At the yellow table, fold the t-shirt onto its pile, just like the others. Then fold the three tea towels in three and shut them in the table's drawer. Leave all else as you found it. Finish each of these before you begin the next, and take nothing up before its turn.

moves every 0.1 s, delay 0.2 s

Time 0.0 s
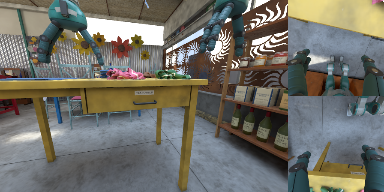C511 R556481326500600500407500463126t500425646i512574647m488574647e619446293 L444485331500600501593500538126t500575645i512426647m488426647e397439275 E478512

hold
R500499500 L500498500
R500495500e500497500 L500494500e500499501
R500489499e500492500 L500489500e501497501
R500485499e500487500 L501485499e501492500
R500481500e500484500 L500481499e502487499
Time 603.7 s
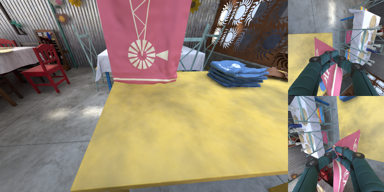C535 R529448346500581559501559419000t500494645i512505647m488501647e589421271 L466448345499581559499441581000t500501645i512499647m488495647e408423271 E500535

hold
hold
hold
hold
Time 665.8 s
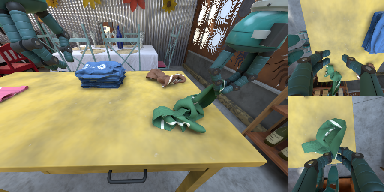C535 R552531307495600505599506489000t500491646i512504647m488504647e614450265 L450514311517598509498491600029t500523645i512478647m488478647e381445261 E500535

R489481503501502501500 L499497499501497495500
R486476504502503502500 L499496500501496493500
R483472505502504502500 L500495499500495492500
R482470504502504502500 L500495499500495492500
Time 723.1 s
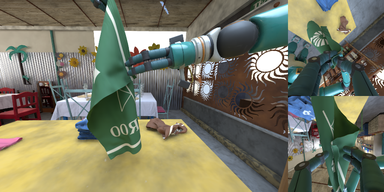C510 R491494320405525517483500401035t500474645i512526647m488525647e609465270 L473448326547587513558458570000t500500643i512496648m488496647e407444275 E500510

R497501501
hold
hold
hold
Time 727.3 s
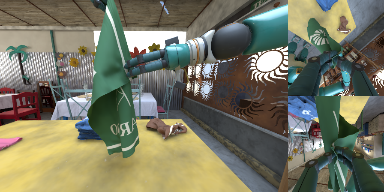C510 R491494320405525517483500402000t500493646i512505648m488506647e608466271 L473448326547587513558458570000t500500643i512496648m488496647e407444275 E500510

Rt500521488i500481491m500484491
Rt500528483i500476487m500479488
hold
Ri500479488
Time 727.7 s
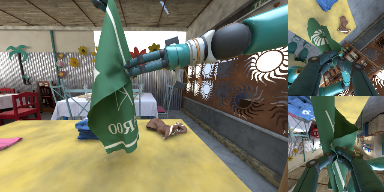C510 R491494320405525517483500402000t500494646i512503648m488503647e608466271 L473448326547587513558458570000t500500643i512496648m488496647e407444275 E500510

hold
hold
hold
hold
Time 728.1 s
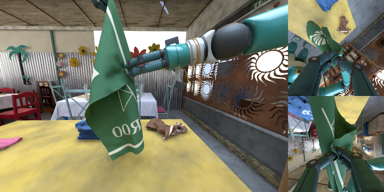C510 R491494320405525517483500402000t500494646i512502647m488503647e608466271 L474448326547587513558458570000t500500643i512496648m488496647e407444275 E500510

hold
hold
hold
hold
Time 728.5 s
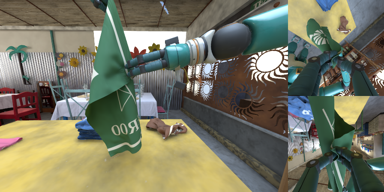C510 R491494320405525517483500402000t500494646i512502647m488503647e608466271 L474448326547587513558458570000t500500643i512496648m488496647e407444275 E500510

hold
hold
hold
hold
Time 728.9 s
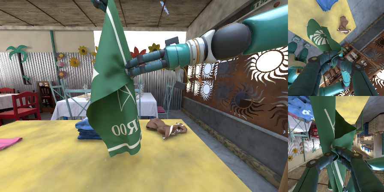C510 R491494320405525517483500402000t500494646i512502647m488503647e608466271 L474448326547587513558458570000t500500643i512496648m488496647e407444275 E500510

hold
hold
hold
hold
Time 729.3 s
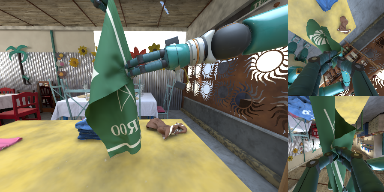C510 R491494320405525517483500402000t500494646i512502647m488503647e608466271 L474448326547587513558458570000t500500643i512496648m488496647e407444275 E500510

hold
hold
hold
hold
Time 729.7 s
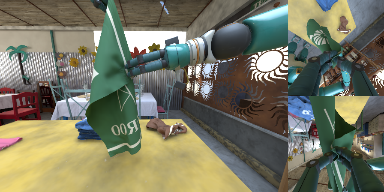C510 R491494320405525517483500402000t500494646i512502647m488503647e608466271 L474448326547587513558458570000t500500643i512496648m488496647e407444275 E500510

R502499500500500499500 L499500500500499500500
R503497500501501497500 L498501500501497500500
R505496501502501494500 L497501500501496501500
R507495501502501492500 L496501500501495501500
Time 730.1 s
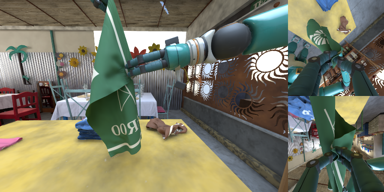C510 R491494320405526518482501402000t500494646i512502647m488503647e608464270 L473448326547587515557458571000t500500643i512496648m488496647e406444274 E500510

R509493501503501490500 L495502500501494501500e492497495
R509491501503501488500 L494503500501492501500
R510490502503501488500 L494502500501491501500
R509488503504502488500 L494502500501491501500
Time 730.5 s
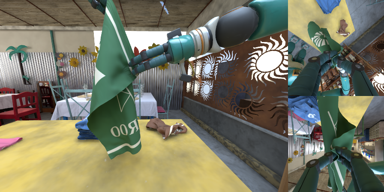C510 R495491321410539520481508402000t500495646i512501647m488503647e607449267 L471449326544588520550458575000t500500643i512495648m488496647e403443273 E500510

R509489503504502487500e485456487 L494503500501491501500
R509488502503502487500e483458486 L494503500502492501500
R508488502503502487500 L493502500502492501500
R508488502504501487500 L493502500501491502500
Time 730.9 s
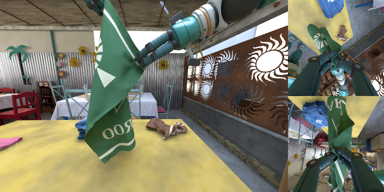C510 R499487322418551525481516403000t500495646i512501647m488503647e602432262 L469449326540588526542457580000t500500643i512495648m488496647e400443271 E500510

R507488503504501487500 L494504501501491502500
R506487503503502487500 L495503501501492501500
R504485503503502487500 L494502500501492501500
R503486502504502487500 L494502499502491501500
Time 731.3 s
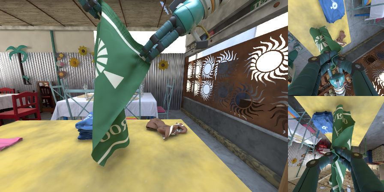C510 R503481324431566530483525405000t500495646i512501646m488503647e594419256 L466451326534588534531456584000t500500643i512495648m488496647e398443269 E500510

R502485502504502487500 L494502500502491501500
R501484502503502488500e481483490 L494503500501492501500
R501484503503501488500e484488493 L494503501501492502500
R501484504504502487500e485489493 L494503501501491502500
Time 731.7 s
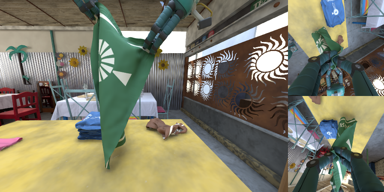C510 R505475325444575535485533407000t500495646i512501646m488503647e585409251 L463452327529588539522454586000t500500643i512495648m488496647e396442267 E500510

R502482503504502487500e484489493 L494501500502491501500
R503483501504502488500e486491494 L494502500502492501500
R506483502504501488500e489493495 L494503500501492501500
R510483503503501487500e493496497 L494503500501491501500
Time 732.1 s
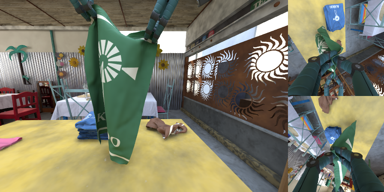C510 R507467326461582542490541409000t500495646i512500646m488503647e579405248 L460453327521587545511453587000t500500643i512495648m488497647e395441266 E500510

R514482504503502487500e496497497 L494502501502491501500
R516483504504502488500e499498497 L495503501501492502500
R515484503503502490500e500500500 L496502500501493501500
R514488503502501491500e502502502 L496502500501494501500
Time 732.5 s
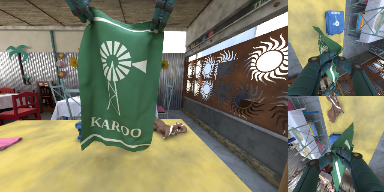C510 R512460328476586546495546411000t500495646i512500646m488503647e577403247 L457454327514586548502451587000t500500643i512495648m488497647e394441265 E500510

R512492503502501493500e502502502 L496502500501495501500
R510493503502501495500e503501500 L497500500500496501500
hold
R506499501
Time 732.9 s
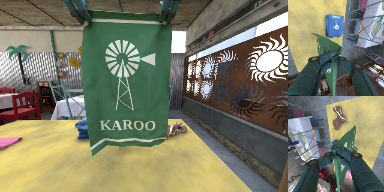C510 R517455329487586549501550413000t500495646i512500646m488503647e577404247 L457455327509586550495450587000t500500643i512495648m488497647e395440266 E500510

R505502501
hold
hold
hold
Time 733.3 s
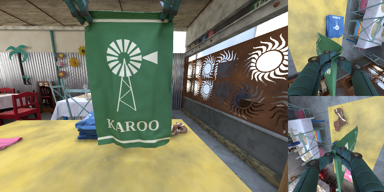C510 R517454329487586550501550413000t500495646i512500646m488503647e577404247 L457455327509586550495450587000t500500643i512495648m488496647e395440266 E500510

hold
hold
hold
hold
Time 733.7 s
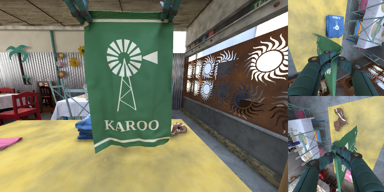C510 R517454329487586550501550414000t500495646i512500646m488503647e577404247 L457455327509586550495450587000t500500643i512496648m488496647e395440266 E500510

hold
hold
hold
hold
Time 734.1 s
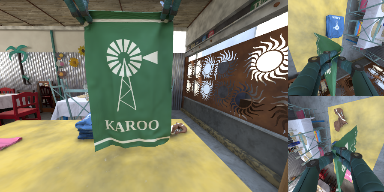C510 R517454329487586550501550414000t500495646i512500646m488503647e577404247 L457455327509586550495450587000t500500643i512496648m488496647e395440266 E500510

hold
hold
hold
hold
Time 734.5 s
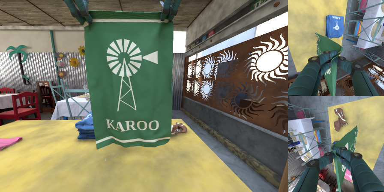C510 R517454329487586550501550414000t500495646i512500646m488503647e577404247 L457455327509586550495450587000t500500643i512496648m488496647e395440266 E500510

hold
hold
hold
hold
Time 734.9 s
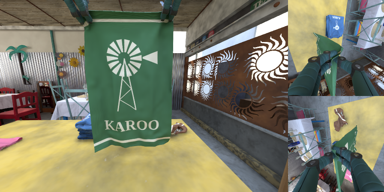C510 R517454329487586550501550414000t500495646i512500646m488503647e577404247 L457455327509586550495450587000t500500643i512496648m488496647e395440266 E500510

hold
hold
hold
hold
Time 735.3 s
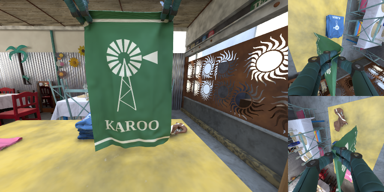C510 R517454329487586550501550414000t500495646i512500646m488503647e577404247 L457455327509586550495450587000t500500643i512496648m488496647e395440266 E500510

hold
hold
hold
hold
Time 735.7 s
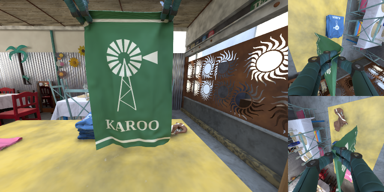C510 R517454329487586550501550414000t500495646i512500646m488503647e577404247 L457455327509586550495450587000t500500643i512496648m488496647e395440266 E500510

hold
hold
hold
hold
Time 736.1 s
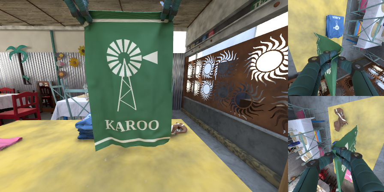C510 R517454329487586550501550414000t500495646i512500646m488503647e577404247 L457455327509586550495450587000t500500643i512496648m488496647e395440266 E500510

hold
R502502503501502497500 L497500503501499503500
R500502505502503494500e491500504 L499500505502498506500
R499501506502503493500e489501506 L500500506502497507500
R498501506502502493500e488501506 L501500506502498507500
R499501504 L501500504
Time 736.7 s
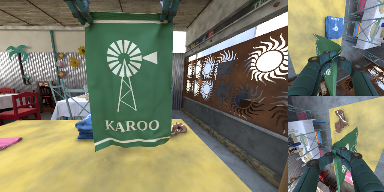C510 R516454331494585552502552415000t500495646i512499646m488503647e574404249 L458455329502585552496448585000t500500643i512496647m488496647e398439267 E500510

L500499501501499501500
R500500500
R500501500500501500500
hold
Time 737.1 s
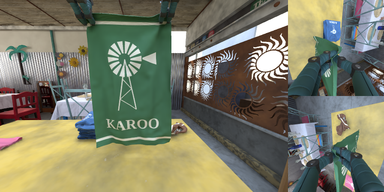C510 R516454332498585553503553415000t500495646i512499646m488503647e572404250 L458455330498585553497447585000t500500643i512496647m488496647e399438268 E500510

hold
hold
hold
hold
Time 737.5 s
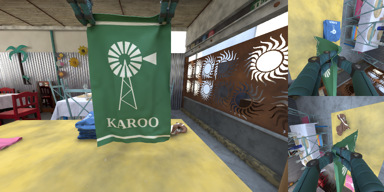C510 R516454332498585553503553415000t500495646i512499646m488503647e572404250 L458455330498585553497447585000t500500643i512496647m488496647e399438268 E500510

hold
hold
hold
hold
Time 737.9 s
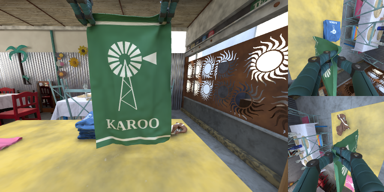C510 R516454332498585553503553415000t500495646i512499646m488503647e572404250 L458455330498585553497447585000t500500643i512496647m488496647e399438268 E500510

hold
hold
hold
hold
